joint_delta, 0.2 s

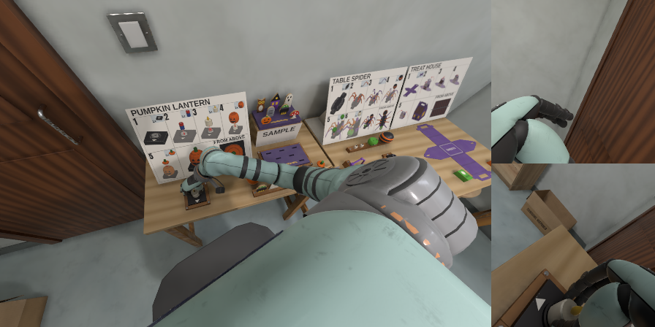R joints 25 24 -42 104 67 -78 0, 381 -19 41, 4 0 -100, 30 95 2, 22, tips 13 21 104, 18 55 105, 3 56 105. L joints 47 142 7 139 -119 95 -46, 332 321 615, 92 -8 -39, -9 -100 0, 81, tips 13 10 103, 18 -89 104, 3 -89 105. Torso joints 314. Base. Head -32 54. Camera 82 -38 630, 45 -31 -84, -53 -85 3

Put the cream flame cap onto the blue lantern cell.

R463475516524408493597485t500517495i500490497m500493497 L501500500499501500499500 B500500500 E501500
